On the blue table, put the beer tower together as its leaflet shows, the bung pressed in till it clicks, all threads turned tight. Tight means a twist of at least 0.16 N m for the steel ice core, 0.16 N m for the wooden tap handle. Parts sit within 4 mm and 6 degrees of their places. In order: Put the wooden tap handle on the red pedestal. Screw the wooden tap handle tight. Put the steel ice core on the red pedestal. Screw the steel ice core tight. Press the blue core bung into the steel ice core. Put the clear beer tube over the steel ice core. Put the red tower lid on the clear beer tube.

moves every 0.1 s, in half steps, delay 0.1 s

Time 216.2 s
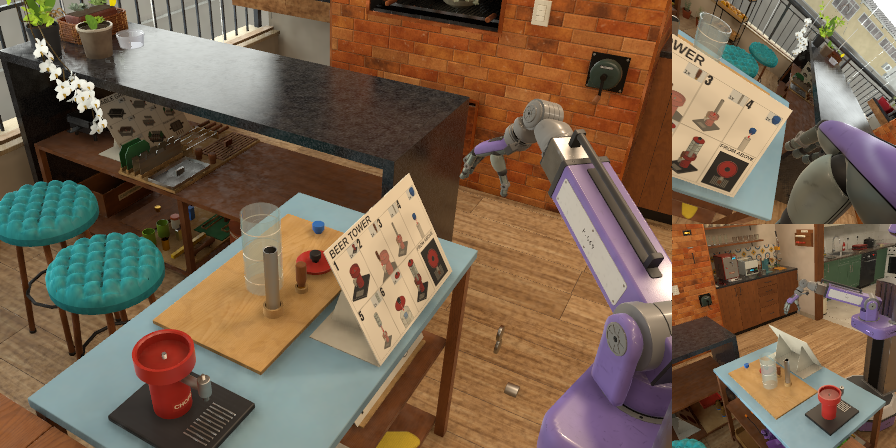C533 R587692599500600500429500570093t515490622i521603619m504605623r487605619l472601598e615649559

hold
R500494500
R502480499e500482500
R502462499e500464500
R502450499e500452500
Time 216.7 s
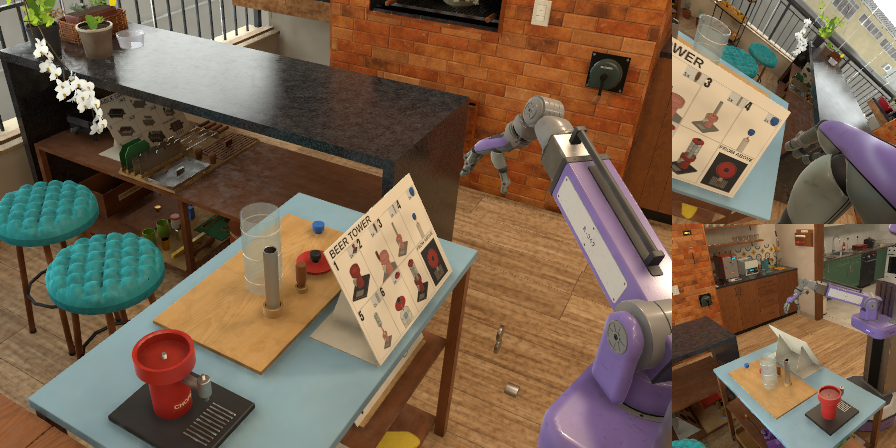C533 R587689599500600500429500570093t515490622i521603619m504605623r487605619l472601598e615647559

R500450500e501452502
R500456500e500456500
R502460499e500460500
R502464499e502462499
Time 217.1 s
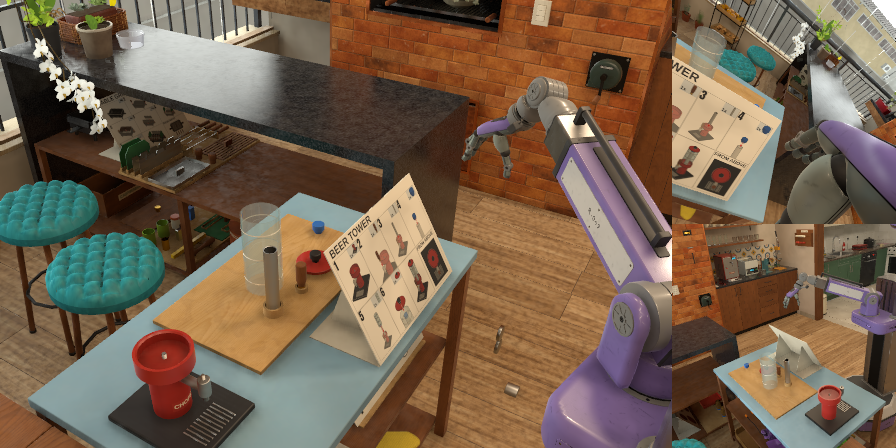C533 R587679599500600500429500570093t515490622i521603619m504605623r487605619l472601598e615637559

R502474499e500474500
hold
hold
hold
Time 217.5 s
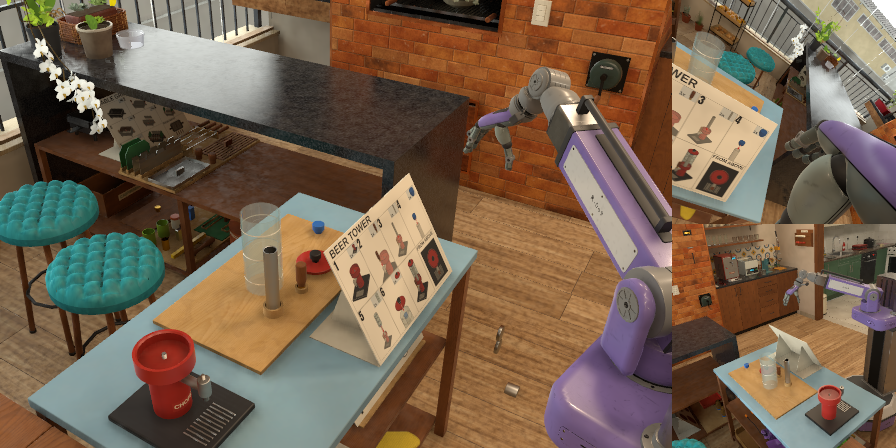C533 R588675599500600500429500570093t515490622i521603619m504605623r487605619l472601598e615632559

hold
hold
R499498498 B502499500
B508496500
B518492500
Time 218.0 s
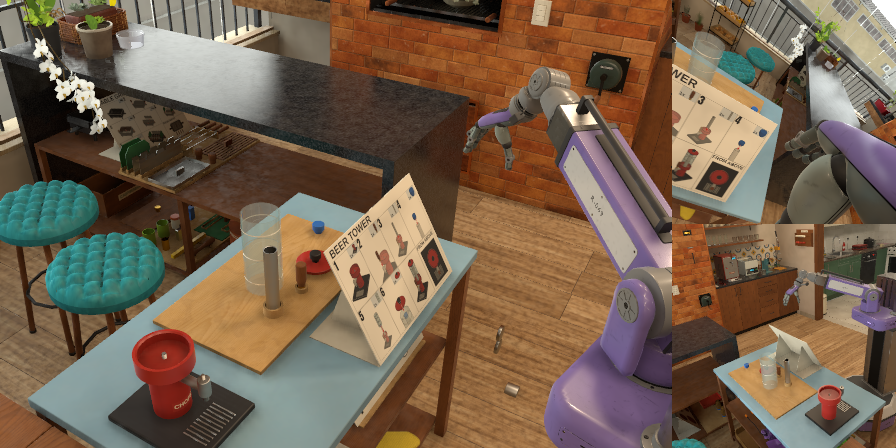C533 R587674599500600500429500570093t515490622i521603619m504605623r487605619l472601598e615632559

B529487499
B538483499
B545479499
B552476499
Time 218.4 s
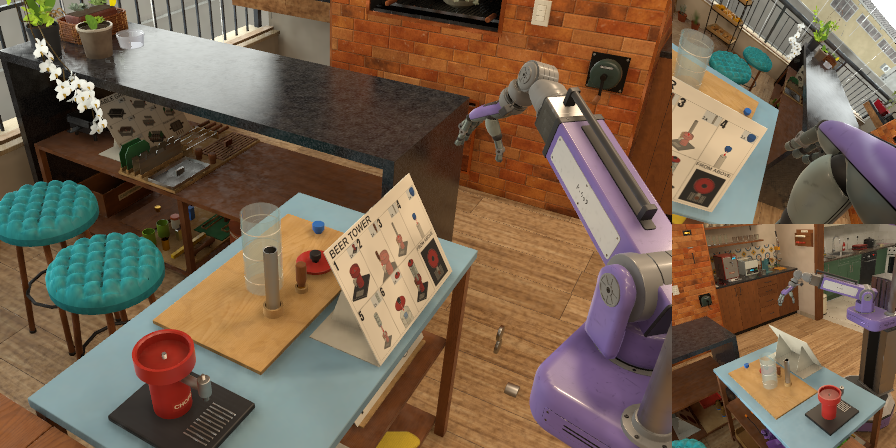C533 R583674611500600500429500571093t515490622i521603619m504605623r487605619l472601598e610632571

B556474499
B558473499
B558474499
B557475499
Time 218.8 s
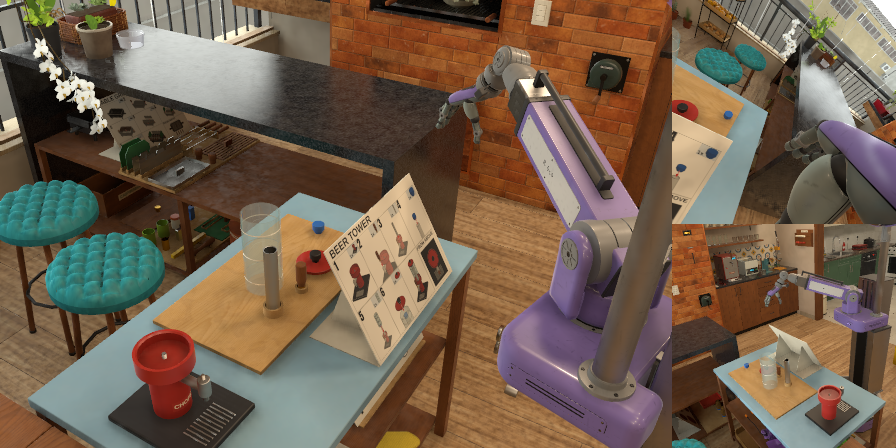C533 R574674637500600500429500571093t515490622i521603619m504605623r487605619l472601598e601632596

B552476499
R502498499 B546479499
B537483499
B528487499
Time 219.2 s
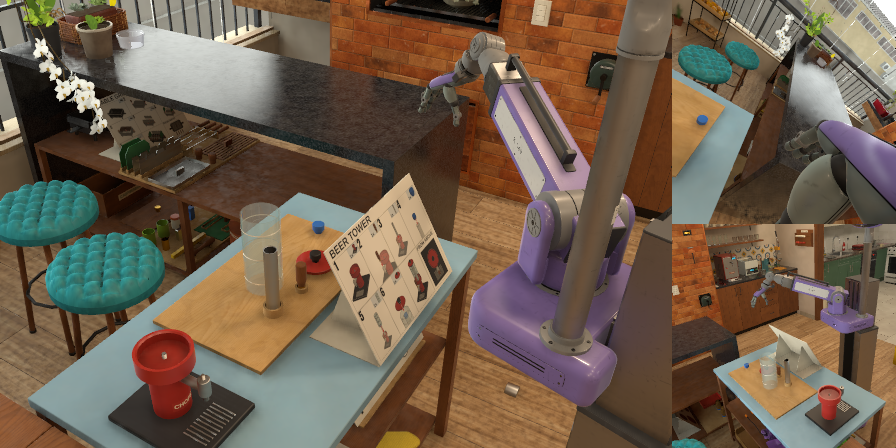C533 R566675661500600500430500571093t515490622i521603619m504605623r487605619l472601598e593632620

B518492499
hold
hold
hold
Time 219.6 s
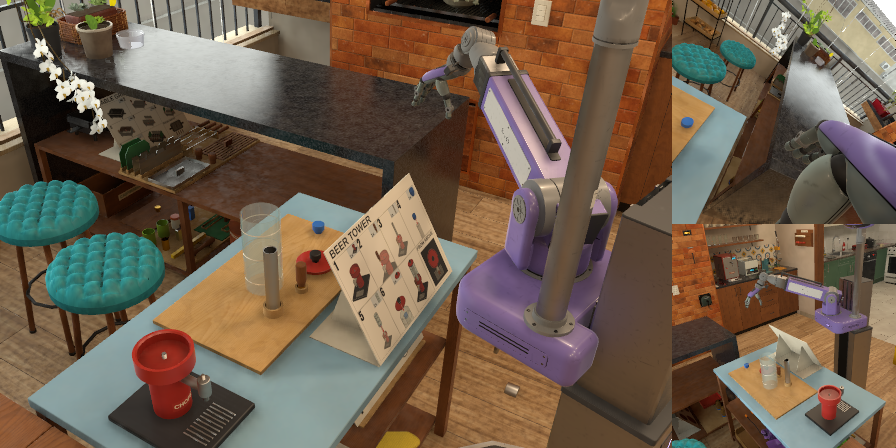C533 R563675670500600500430500571093t515490622i521603619m504605623r487605619l472602598e590632628

hold
hold
hold
hold
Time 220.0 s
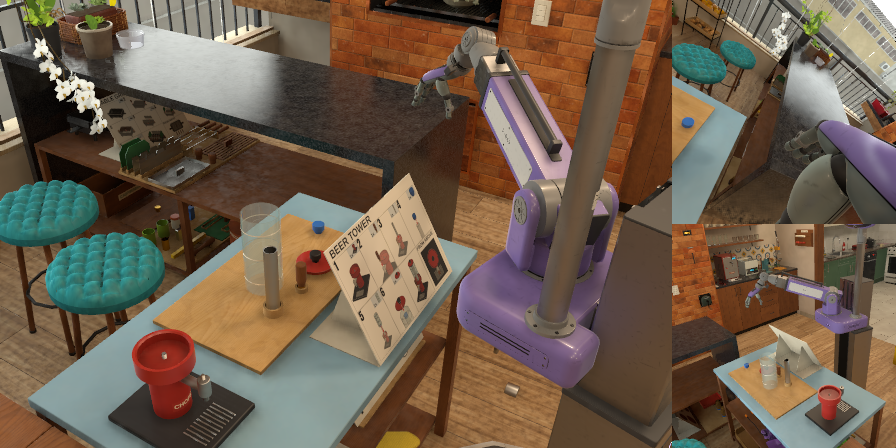C533 R563674669500600500430500571093t515490622i521603619m504605623r487605619l472601598e590632628

R502474499500494500500t500503500i500497501m500497500r500497500l500498501
R499450498500490500500t500507500i500494502m500493500r500493500l500495503
R492452495500488500500t500510500i500491503m500490500r500490500l500493504
R482468490500486500500t500511500i500490503m500489500r500489500l500494503
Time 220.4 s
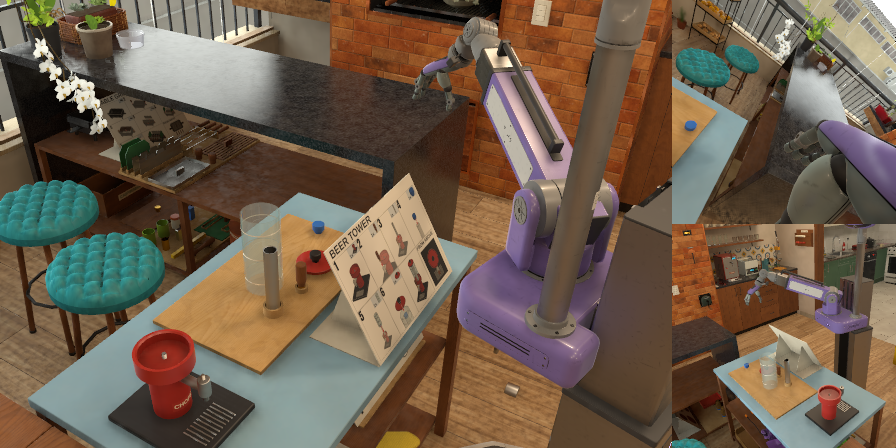C533 R563668669500600500426500568090t515495622i521599620m504601623r488600620l472598600e590627629

R461492475502482499500t500511500i500489502m500489500r500489500l501493503
R439514455503478498500t500511500i500489501m500489500r500489500l501492503
R427532439503472498500t500510500i500489501m500489500r500489500l501491503
R426540430502466499500t500508500i500494500m500495500r500496500l500491503
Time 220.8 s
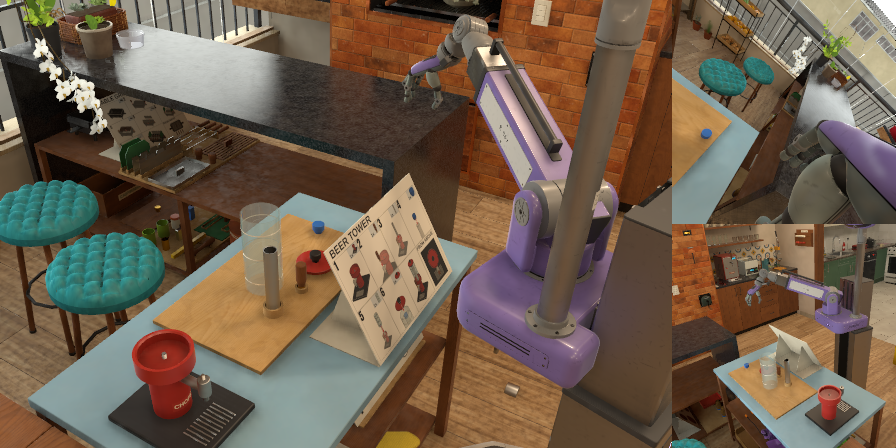C533 R553668662501600502417500556063t515508622i521586623m504587623r488587620l472589604e585625627

R430542428502462499500t500506500i500495500m500495500r500496500l500497501
R434542428502462499500t500498500i500498500m500499500r500497500l500497501
R439544432503462501500t501512498i500490500m500493499
R442544432503462501500t500497500i500499500m500498500
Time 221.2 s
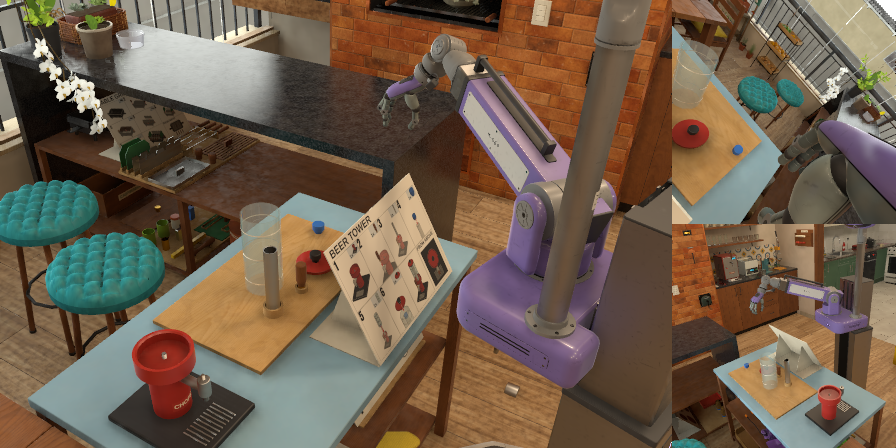C533 R537677647502600505405501531052t515513622i521580623m504581623r488581620l472583606e574633618

R445542438503462501500t499500500i500501500
R448540443503460501500t499497500
R450540446503460501500
R451540450501462502500t500501500
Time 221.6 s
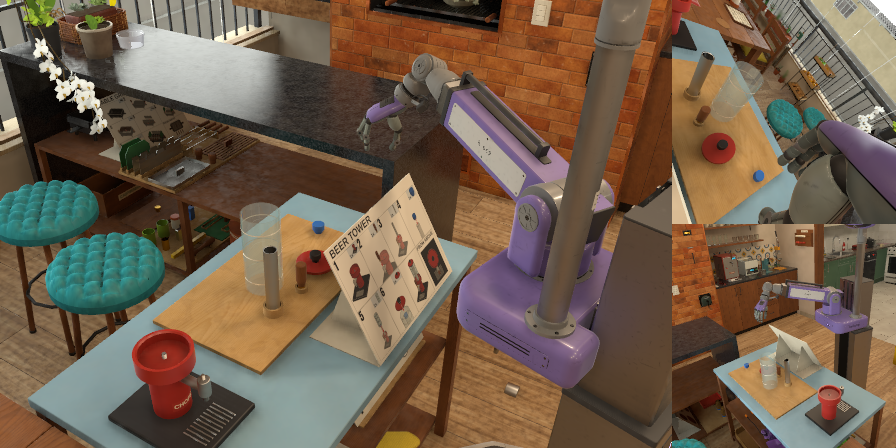C533 R525687633501600508400501502049t515515622i521579623m504579623r488580620l473582606e566641611

R453538454501462502500
R452536457501460502500
R453538458501460502500
R455536462501462502500
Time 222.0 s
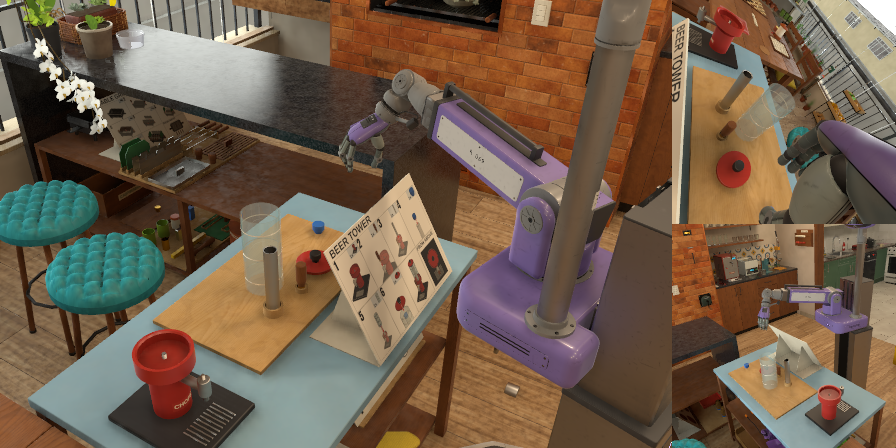C533 R514695623498599510404500473049t515516622i521579623m504579623r488580620l473582606e556648609

R455534462501462502500
R456534463502462503500
R458532467502462503500
R458532467501462502500
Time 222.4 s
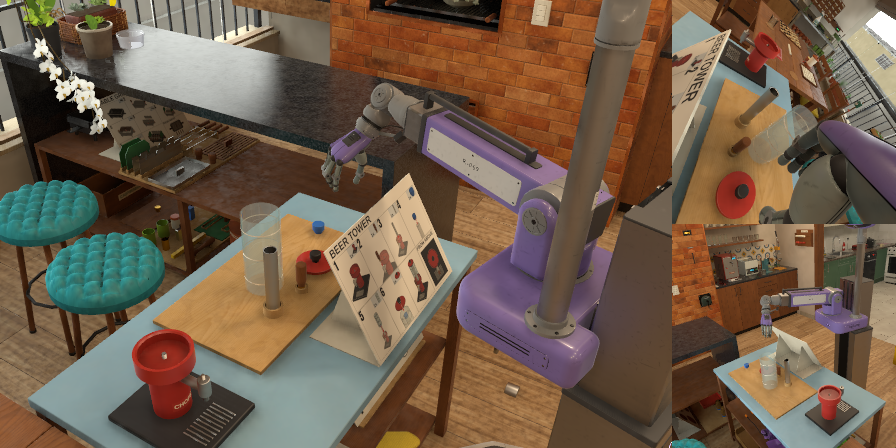C533 R504703615494599511416500446049t515516622i521579623m504579623r488580620l473582606e546654609

R460532469501462502500
R461532468501462502500
R462530469501462502500
R464530468499462503500
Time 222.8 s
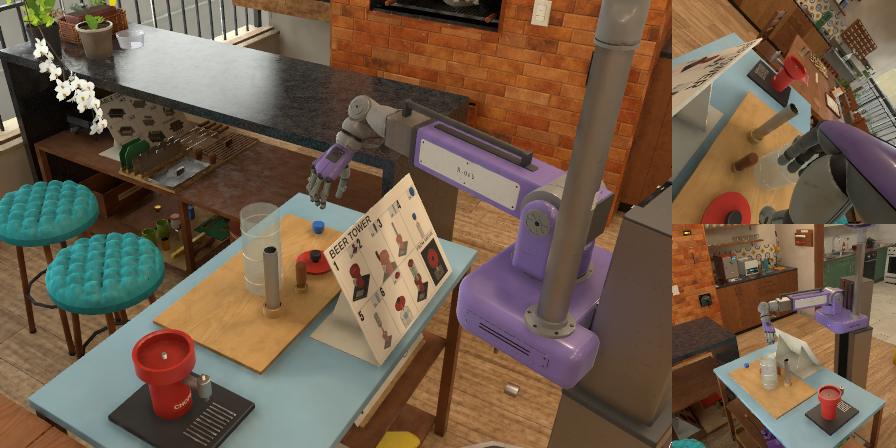C533 R495711608490599509435501424049t515516622i521579623m504579623r488580620l473582606e534660609

R465530470499462503500
R467530469499462503500
R468530468501462502500
R472528470501462502500
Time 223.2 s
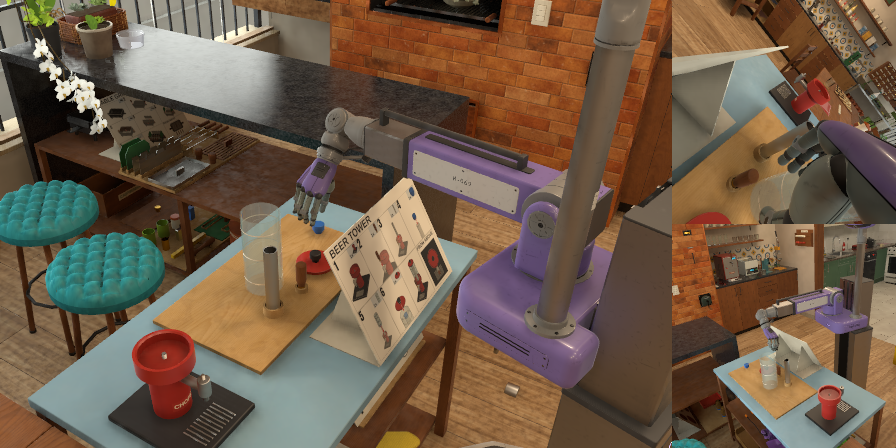C533 R487718601486599506460500409049t515516622i521579623m504579623r488580620l473582606e522666608

R474530469499460503500
R475532471499462503500
R479534473499464503500
R484534474499464503500
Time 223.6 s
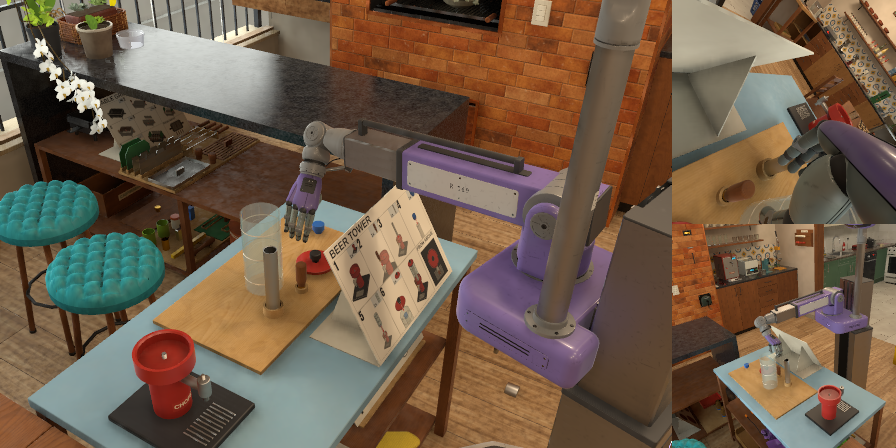C533 R480725594483599502488500401049t515516622i521579623m504579623r488580620l473582606e510672606

R491526482500472500500
R495520489500480500500
R500510496
hold
